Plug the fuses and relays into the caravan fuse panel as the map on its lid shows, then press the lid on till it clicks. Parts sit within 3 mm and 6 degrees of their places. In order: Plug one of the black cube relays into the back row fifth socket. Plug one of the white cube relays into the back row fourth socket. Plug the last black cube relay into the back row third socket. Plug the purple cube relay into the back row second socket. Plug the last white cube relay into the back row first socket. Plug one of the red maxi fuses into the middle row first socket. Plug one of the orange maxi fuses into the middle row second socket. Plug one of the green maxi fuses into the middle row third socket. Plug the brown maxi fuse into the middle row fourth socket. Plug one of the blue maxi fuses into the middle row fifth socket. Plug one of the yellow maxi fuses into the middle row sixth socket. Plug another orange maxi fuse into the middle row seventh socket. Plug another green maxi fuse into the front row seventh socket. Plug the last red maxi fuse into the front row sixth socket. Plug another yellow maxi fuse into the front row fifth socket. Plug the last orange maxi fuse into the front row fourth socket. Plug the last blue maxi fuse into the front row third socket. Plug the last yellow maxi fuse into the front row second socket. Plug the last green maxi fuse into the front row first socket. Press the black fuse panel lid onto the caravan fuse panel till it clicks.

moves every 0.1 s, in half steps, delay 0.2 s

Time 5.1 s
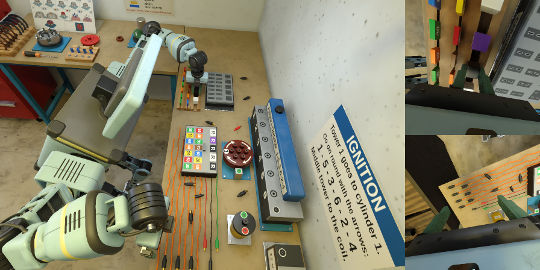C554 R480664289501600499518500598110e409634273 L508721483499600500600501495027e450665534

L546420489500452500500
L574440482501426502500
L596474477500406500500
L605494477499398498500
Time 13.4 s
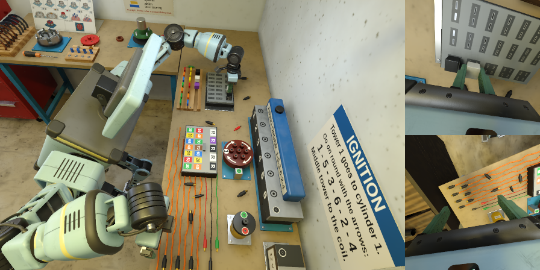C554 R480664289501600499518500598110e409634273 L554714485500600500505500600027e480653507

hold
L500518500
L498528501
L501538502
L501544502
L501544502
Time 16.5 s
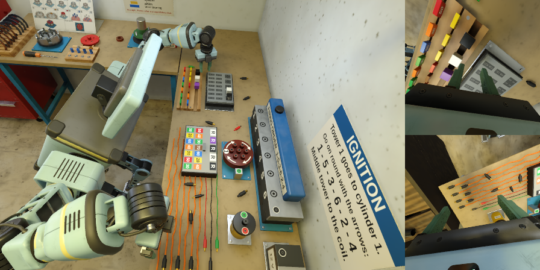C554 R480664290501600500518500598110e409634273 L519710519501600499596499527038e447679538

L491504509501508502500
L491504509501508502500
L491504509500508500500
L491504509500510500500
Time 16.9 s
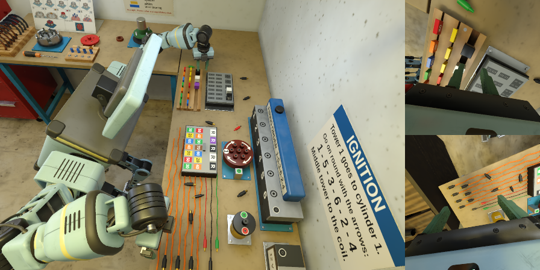C554 R480664289501600500518500598110e409634273 L516711522500600500599500516038e446683539

L491504509500510500500
L491502509500508500500
L491504509500508500500
L490504507500510500500
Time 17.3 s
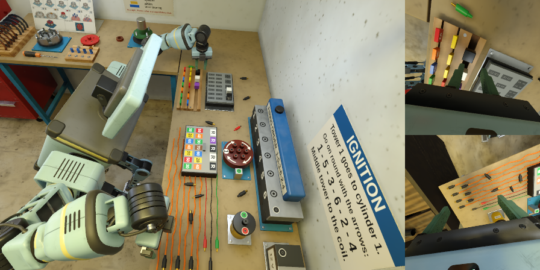C554 R480664289501600499518500598110e409634273 L514711524500600500600500509038e445687539

Re500502500 L491504509500510500500e492504502
L491504509500510500500e489498506
L489510510501512502500e487502505
L490516512500512500500e487512505
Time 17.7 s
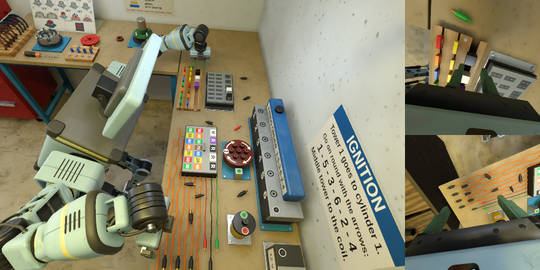C554 R480664289501600499518500598110e409634273 L512712526501600500600499503038e444690539

L493514508e491510505
L496504502500502500500
hold
L500500500
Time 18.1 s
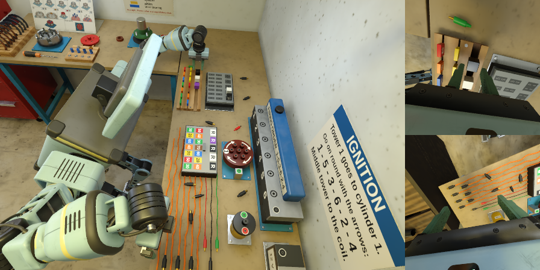C554 R480664289501600499518500598110e409634273 L510715528500600500600500496038e441692540

hold
L502510499
L502520499
L502526499
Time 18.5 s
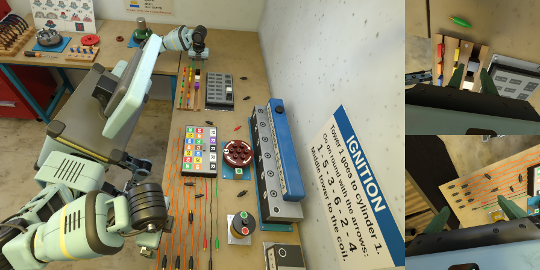C554 R480664289501600499518500598110e409634273 L510715528500600500600500495038e441692540

L502526499
L500520500
L500512500500500500462
L500504500
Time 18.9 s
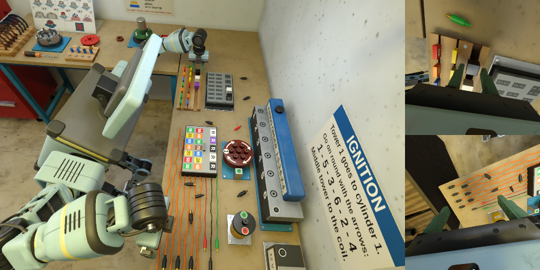C554 R480664289501600499518500598110e409634273 L510719528500600500600500495038e440693540

hold
hold
L500498500
L500486500
L500472500
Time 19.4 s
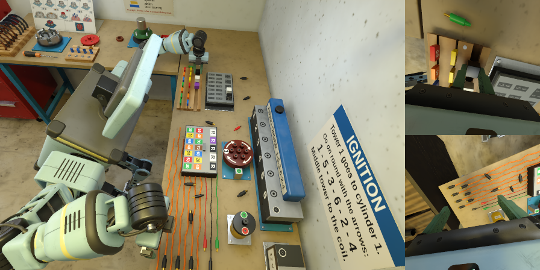C554 R480664289501600499518500598110e409634273 L510721528500600500600500495027e440694540

L503468496500498500500
L506470495500494500500
L510474493500490500500
L510474493500490500500
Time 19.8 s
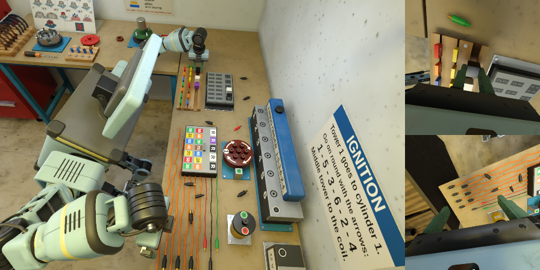C554 R480664289501600499518500598110e409634273 L511716528500600500600500496027e441692540

L508474494500490500500
L510474493500492500500
L510476493500492500500
L528478481500472500500
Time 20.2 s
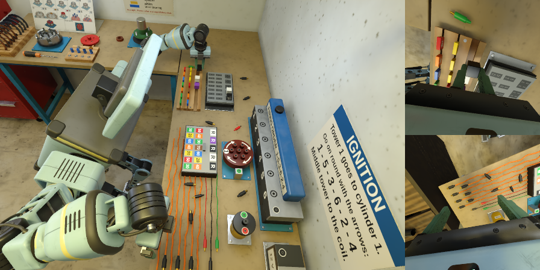C554 R480664289501600499518500598110e409634273 L513711526500600500600500503027e444688539

L561480457500436500500e543428478
L586486439500412500500e556402464
L592490434502406499500e565412452
L591500432499406498500e574430443
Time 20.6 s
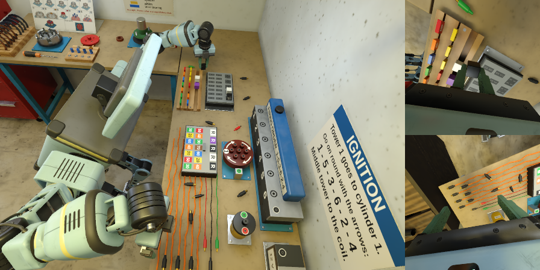C554 R480664290501600499518501598110e409634273 L520706521500600500596501528027e450679537

L594502433499404498500
L592504434499406498500
L589514433499410498500
L570528448499430498500
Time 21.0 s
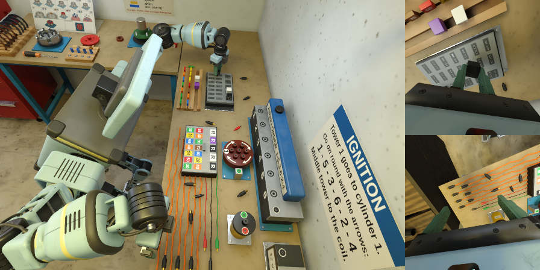C554 R480664289501600499518501598110e409634273 L540705507500600500554500584027e466661524

L538540473499462498500
L512542494499486498500
L502532499
L500518500
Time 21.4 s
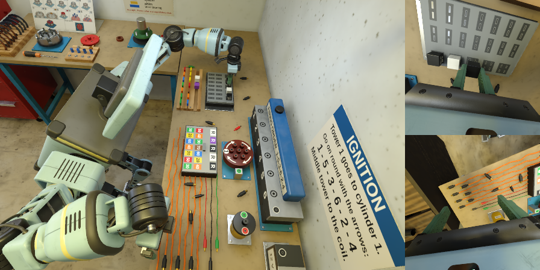C554 R481664289501600499518500598110e409634273 L554710496500600501507500600027e479658512

hold
L498506501
hold
hold
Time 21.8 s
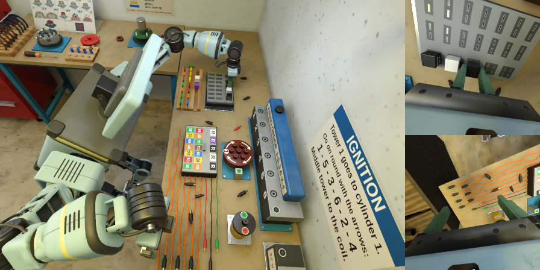C554 R480664289501600499518500598110e409634273 L555714496501600500505500600027e479659512

L498518501
L500530500
L498538501
L498544501499500503500
L498542501
hold
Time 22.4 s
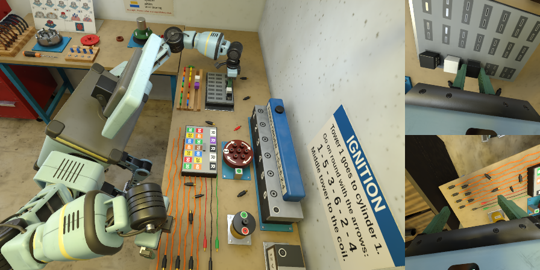C554 R480664289501600500518500598110e409634273 L555716496502600501505499600027e479660513

L498524501
L498510501
L498506501
hold
